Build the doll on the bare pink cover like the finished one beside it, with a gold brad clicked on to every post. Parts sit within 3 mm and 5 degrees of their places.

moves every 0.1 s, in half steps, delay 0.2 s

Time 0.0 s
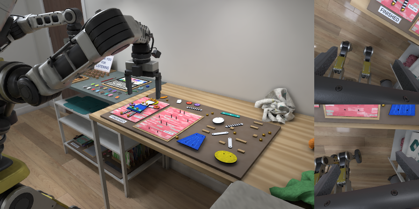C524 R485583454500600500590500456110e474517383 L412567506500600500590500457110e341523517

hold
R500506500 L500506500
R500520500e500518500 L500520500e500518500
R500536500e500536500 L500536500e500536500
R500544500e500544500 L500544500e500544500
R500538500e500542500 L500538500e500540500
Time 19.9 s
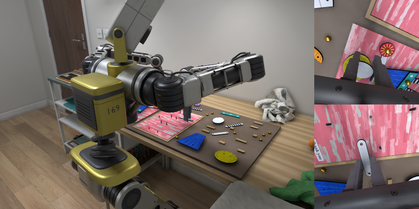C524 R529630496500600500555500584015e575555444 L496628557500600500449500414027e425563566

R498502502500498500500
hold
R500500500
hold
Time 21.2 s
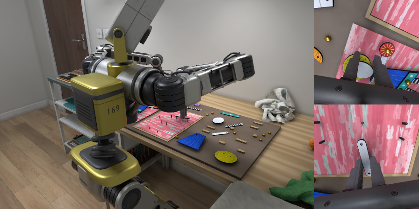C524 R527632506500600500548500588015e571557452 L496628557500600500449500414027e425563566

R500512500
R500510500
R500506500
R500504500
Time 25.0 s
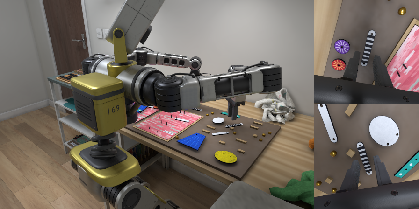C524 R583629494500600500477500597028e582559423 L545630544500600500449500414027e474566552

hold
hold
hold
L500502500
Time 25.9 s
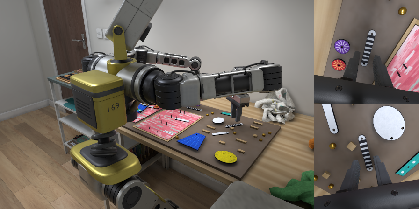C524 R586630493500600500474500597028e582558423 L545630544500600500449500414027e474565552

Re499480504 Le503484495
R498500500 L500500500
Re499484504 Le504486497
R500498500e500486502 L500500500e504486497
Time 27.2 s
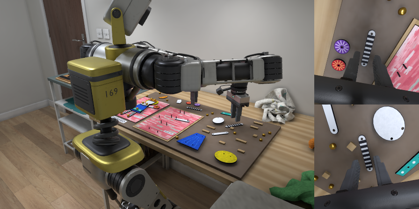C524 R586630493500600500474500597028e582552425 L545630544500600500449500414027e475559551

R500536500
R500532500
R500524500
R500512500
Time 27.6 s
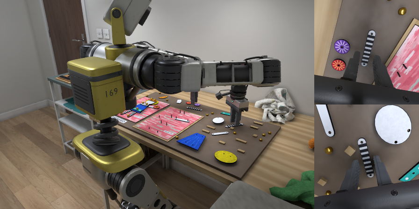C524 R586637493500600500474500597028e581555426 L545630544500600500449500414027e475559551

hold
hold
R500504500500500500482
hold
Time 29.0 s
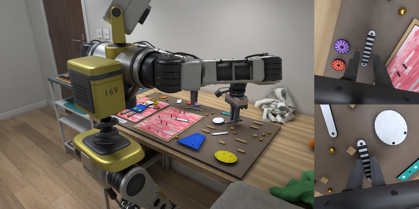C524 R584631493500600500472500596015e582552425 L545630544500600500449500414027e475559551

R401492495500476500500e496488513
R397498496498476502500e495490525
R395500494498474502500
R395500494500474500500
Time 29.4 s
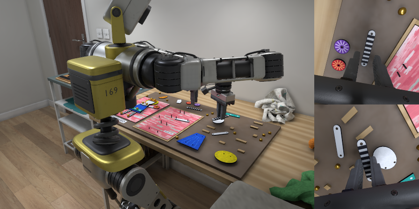C524 R563627492501600501456500590015e581549427 L545630544500600500449500414027e475559551

R397498494500476500500
R397500494500476502500
R397500494500476502500
R395500494500474500500
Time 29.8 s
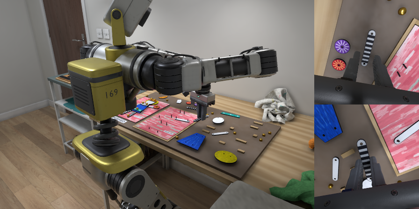C524 R543627490501600500442500582015e580549433 L545630544500600500449500414027e475559551

R395502494500474500500
R399504496500476500500e464504575
R405508494500478502500
R418512496500480502500
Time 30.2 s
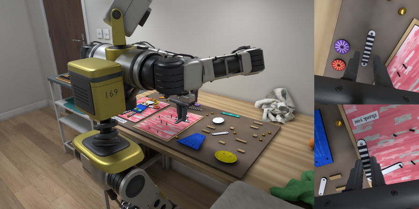C524 R521627489501600500428500569015e575551446 L545630544500600500449500414027e475559551

R438514496500484500500
R463510499
R482506500500496500500
hold
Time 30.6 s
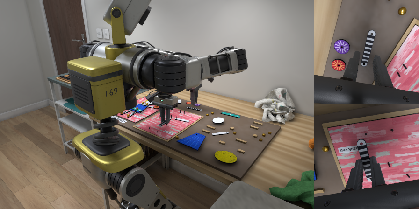C524 R503629488500600500418500558015e566553460 L545630544500600500449500414027e475559551

hold
hold
R500502500
R502506500
R502510500
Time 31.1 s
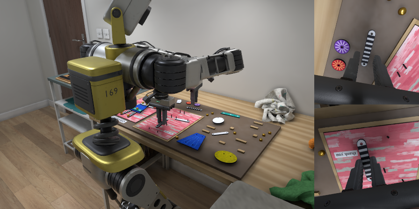C524 R501630488500600500417500556015e565554461 L545630544500600500449500414027e475559551

R500512500498500500500
R500510500
R500510502 L500502500
R500510502 L502512498
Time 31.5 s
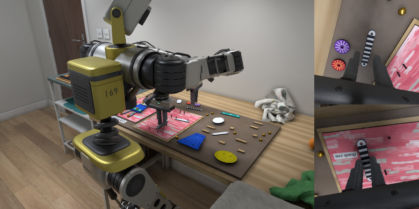C524 R501632488500600499417500556015e564556461 L545630544500600500449500414027e475559551

R500510500 L501524496500498500500
R500508500 L502532498
R500508500 L502536498
R500508498 L502530498
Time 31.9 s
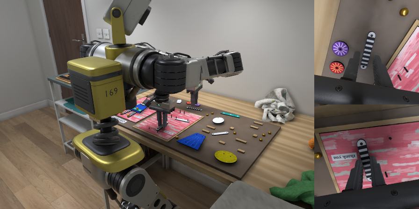C524 R501634488500600500417500556015e564557462 L545633543500600500450500413027e475560550

R500506498 L500520498
R500504500
hold
L500502502
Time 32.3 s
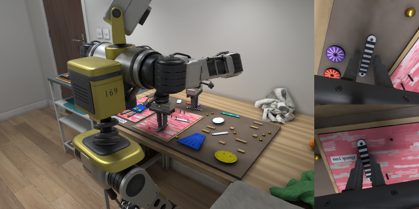C524 R501636488500600499417500556015e564558462 L545638543500600500450500413027e476564549

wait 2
R500502500
R500506500 L500502500500500500500
R500506500
R500506502
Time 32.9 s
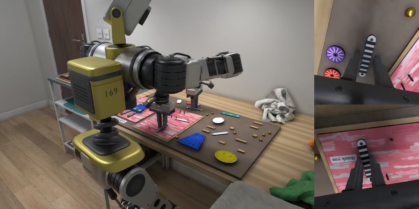C524 R501636488500600500417500556015e564558462 L545638543500600500450500413027e476564549

hold
R500502500500500500510 L500502500500500500484
R500502500500500500507
L500502502
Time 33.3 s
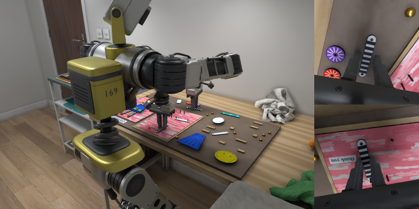C524 R501637488500600500417500556026e564558462 L545638543500600500450500413015e476564549

hold
R500500500 L500502502500500500495
R500490498
R500478500 L500500502
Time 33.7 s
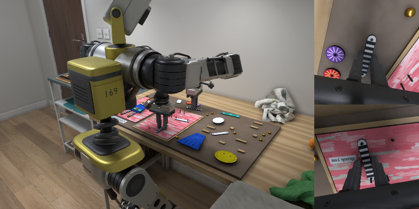C524 R501637488500600500417500556022e564558462 L545638543500600500450500413015e476564549

R502468500 L500490502
R502464500 L500476500
R505468493500502500500 L495462495500504500500
R511476482500504500500 L489456486500512500500
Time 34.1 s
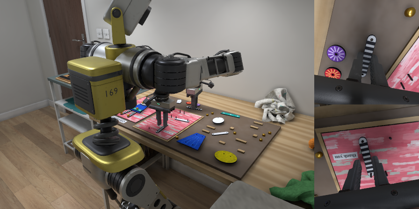C524 R501632488500600500417500556022e564556461 L545637543500600500450500413015e476564549

R528484458500512500500 L473460469500530500500
R548490435500522500503 L455470448500550500500e472474524
R564496424500528500500 L442482432500564500500e466476525
R575500426500532500500 L434490425498572502500
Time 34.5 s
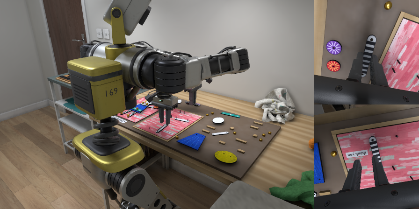C524 R506627481500600500421500561025e568552457 L541629538500600500437501422015e473559552

R581502437500534500500e546486381 L431496422498576502500
R584502451500532500500 L431498420500576502500
R587500466498532500500 L429500420500576500500
R590500482498532500500 L429502420498576500500
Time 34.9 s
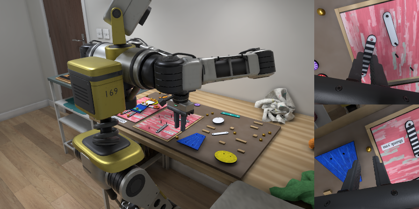C524 R522627467500600500438499578025e580550434 L527626522500600500406500466015e467555557

R594500500500534498500 L431502422498576502500
R596502511500534498500 L431502422500576502500
R599504527500532498500 L431504422500574500500e522494487
R597508538500530500500e498498492 L434508425500570500500
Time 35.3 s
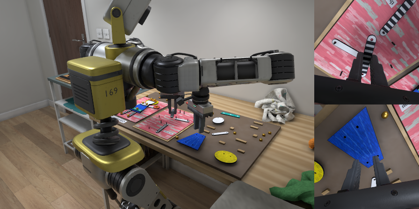C524 R542627464500600500459500591025e583548411 L512627505500600500402500522015e465555557

R584510542500526500500e500498512 L445510438498560502500
R567512540500520498500e502502520 L457512449498548502500
R540510529500512498500e502504518 L473512469500530500500
R520506516500506500500 L487506484500514500500
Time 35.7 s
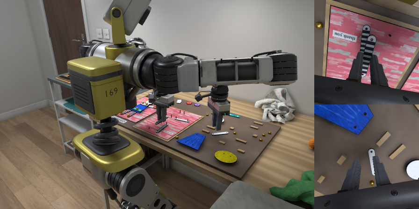C524 R561629472500600500479500598025e583548408 L499628490500600500424500565015e471554554

hold
hold
L500500500
hold
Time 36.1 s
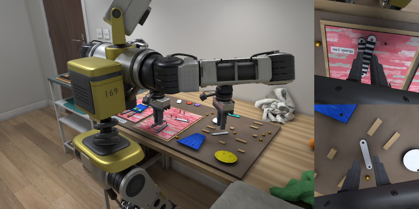C524 R565630475500600500483500599025e583548411 L497630487500600500432500573015e473556552

hold
L497502507
L493504514
L490504520500502500500
L489504525
L489506527
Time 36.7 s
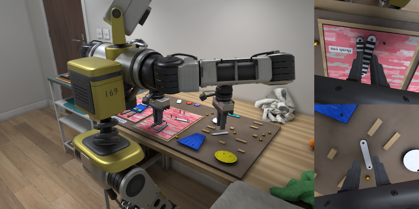C524 R565630475500600500483500599025e583548411 L496630488500600500431500573015e472556553

L489506525
L489506518500502500500
L494506511
L497508505
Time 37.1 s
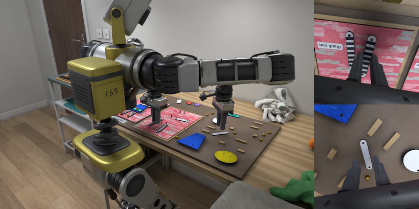C524 R565630475500600500483500599025e583548411 L493631493500600500432500573015e466555557

R502502500 L500510502
R500512500 L500510500
R500524500 L500510500
R500532500 L500510500
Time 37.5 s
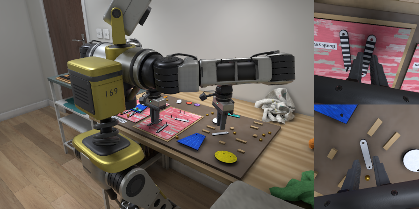C524 R565630475500600500483500599025e583548411 L493633495500600500433500574015e464556558

R500536500 L500510500
R500530500 L500508498
R500520498 L500506500
R500510500
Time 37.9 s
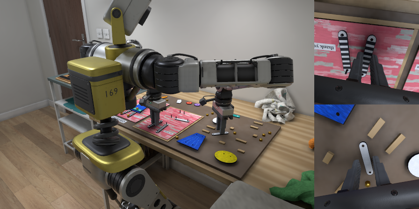C524 R565636475500600500483500599025e583551412 L493635495500600500433500574015e465557557

R500504500500500500503
hold
hold
L500500500
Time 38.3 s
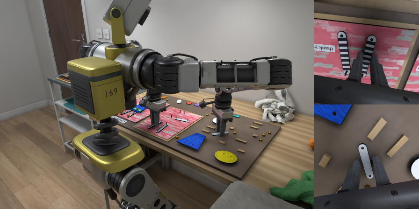C524 R565639475500600500483500599027e583553413 L493636495500600500433500574015e465558557

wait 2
L500504500
L500506500
L500506500
L500506500
hold
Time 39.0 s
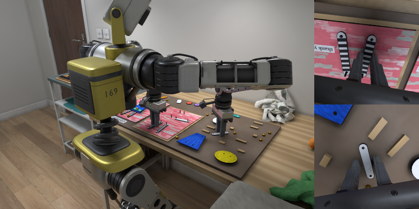C524 R565639475500600500483500599027e583553412 L492636495500600500433500574015e465558557

R500504502500500500483 L500502500498500500510
L500502500498500500507
hold
hold
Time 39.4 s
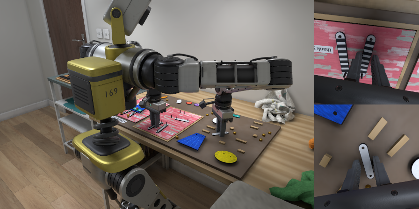C524 R565639475500600500483500599015e583553412 L492637495500600500433500574025e465559557

L502500500
L502492500
L502480500
L500468502
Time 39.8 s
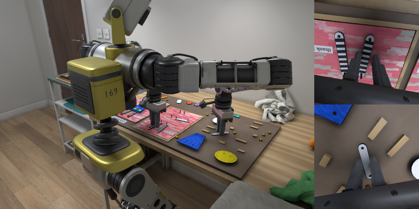C524 R565639475500600500483500599015e583553413 L492637495500600499433500574022e464559557

R500502500 L500462502
R500492500 L501466506500494500500
R498478500 L503476516500486500504
R495464505 L504486540500470500500
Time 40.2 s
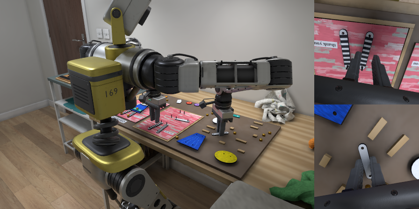C524 R565638475500600500483500599015e583553413 L493630495500600499432500574022e464555558

R486456513500502500500 L509492566500450500506
R467462529500504500500e500480529 L513496587500434500500
R446472545500506500500e498480560 L513500597500426500505
R430482559500508500500 L512500602500422500500
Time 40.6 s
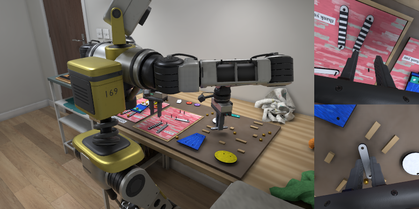C524 R563631477500600500484500599015e583550412 L494627505500600499414500552032e456552562

R420490569500508500500 L512500602500422500505
R416498570500510500500 L514502601502422500500
R416498572500510500500 L514502601502422502504
R418500569500510502500e464506595 L514500601500424502500
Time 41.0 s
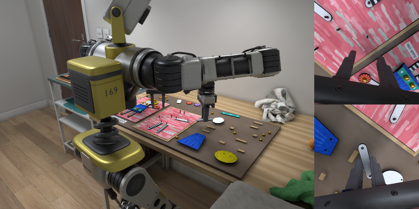C524 R547627490500600500490500599015e581548428 L497627527501600499400501496042e440551566

R418500571500508502500 L514500601500424500500
R418500571502508500500 L514500601502422500500
R416500570502510500500 L514500601502422500500e496496501
R418504569502510500500 L514500599500424500500
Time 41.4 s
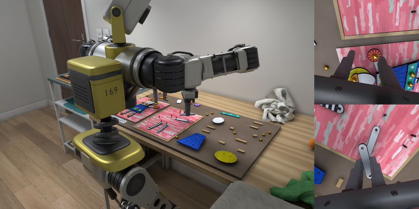C524 R529627505500600499497501600015e573550449 L499627549500600500419500442046e433552566

R422508567500508500500e431512575 L513498595500428500500
R434512558500506500500 L510500582500438500500
R450512545502506502500 L509500564502452500500
R469510527502504502500 L507500537502470500500
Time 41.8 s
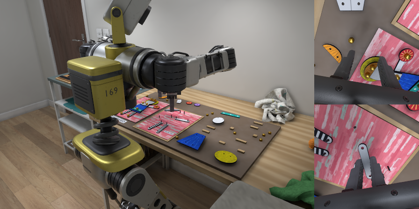C524 R512628520500600499504500600015e560553467 L502627570500600499462499407046e433552566

R486506513 L504500518502486500500
R495502505 L501500506
R498502500500500500500 L500500502500498500500
hold
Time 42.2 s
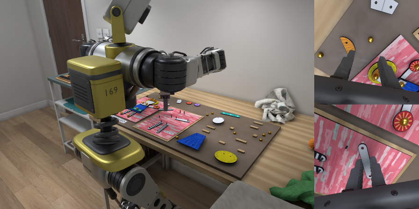C524 R506630525500600500506500600015e552555473 L503627578500600500481500402046e435552566

hold
R500500492
R499502486
R500504480
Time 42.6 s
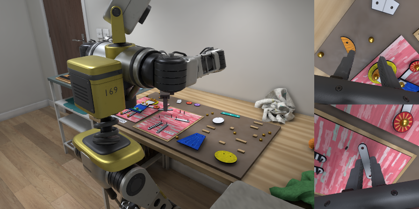C524 R506630525500600500506500600015e552556473 L503627578500600500482500402046e435552566

R499504474
R498504472
R498504472
R500504480498500498500
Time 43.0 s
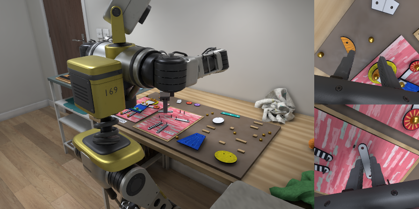C524 R505631519500600501506499600015e555555471 L503627578500600500482500402046e435552566

R500506488
R499508494
R500510498
R500510500
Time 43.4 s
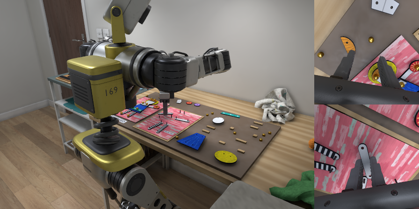C524 R505632516501600500506500600015e556555470 L503627578500600500482500402046e435552566

R500510500
R500508500
R500506500
hold
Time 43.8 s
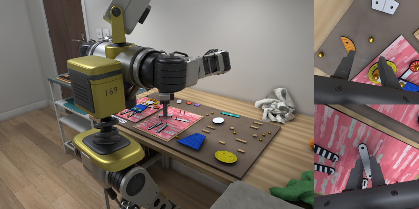C524 R505634516501600500506500600015e556557470 L503627578500600500482500402046e435552566

hold
hold
R500506500
R500510500
R500512500e498498502
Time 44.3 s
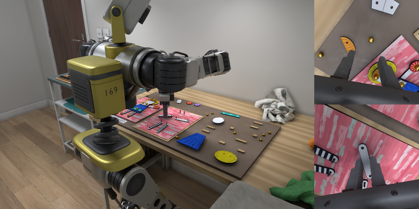C524 R505635516501600500506500600015e555557470 L503627578500600500482500402046e435552566

R500510500
hold
R500502500500500500510
R500502500500500500507
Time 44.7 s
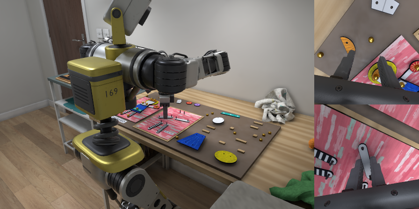C524 R505637516501600500506500600015e555557470 L503627578500600500482500402046e434553566

hold
hold
hold
R500492500 L505500497
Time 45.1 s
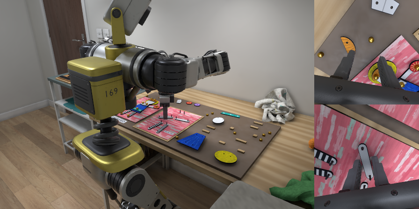C524 R505637516501600500506500600022e555557470 L503627578500600500482500402046e434553566

R500480500 L517500493
R500468500 L541500482
R502462500500500500504 L564500471
R505466493500498500500 L582500461e576498485
R508476480500492500519 L593500457
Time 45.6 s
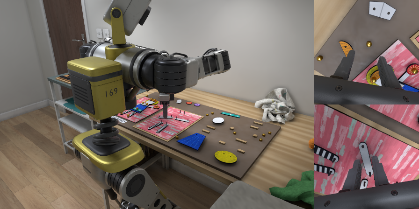C524 R505633516501600500506500600022e556556470 L507627576500600500482500402046e438553566

R521484453500478500500 L599500456
R538492425500464500525 L599502454
R550496402500454500500 L597502454
R553500389500448500523 L591506457
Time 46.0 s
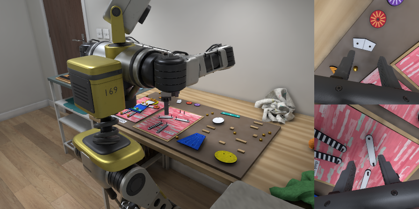C524 R508628511501600500498500600045e560551466 L526627567500600500482500402046e457554561

R555500385498446500500 L579510466
R557502385498446500500e553478396 L562514471
R557504387498448500500e545478387 L538510484e540506465
R551508390498450500500e536486383 L519504492
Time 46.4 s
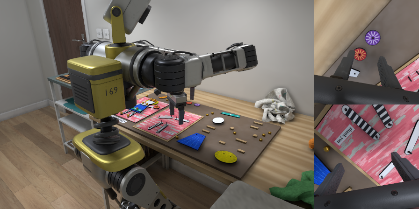C524 R519627488500600500462500593094e574548448 L546628558500600500482499402046e476558550

R545512407498456500500e522496396 L508500498
R535514428500466500500e513498412
R522510455500480498500
R510506478498490498500
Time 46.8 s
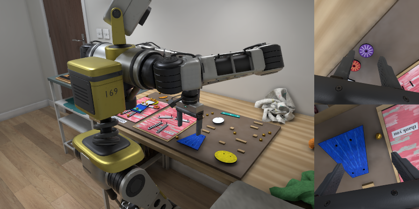C524 R530629466500600500431500573094e582545424 L552630556500600500482500402046e482559544

R505502493498496500500
hold
hold
hold
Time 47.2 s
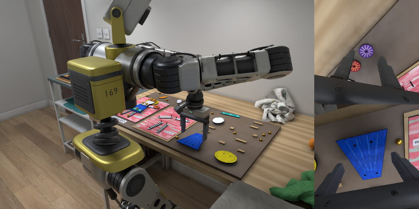C524 R533630459500600500424500565094e582545416 L552630556500600500482500402046e482559544

R500510500
R500518500
R500524500
R500526500
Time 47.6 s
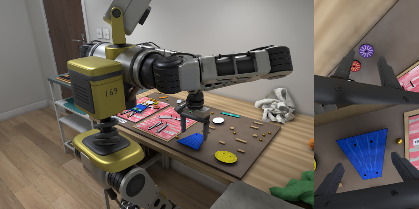C524 R533631459500600500424500565094e583545416 L552630556500600500482500402046e482559544

R500522500
R500514500e501520496
hold
R500502500
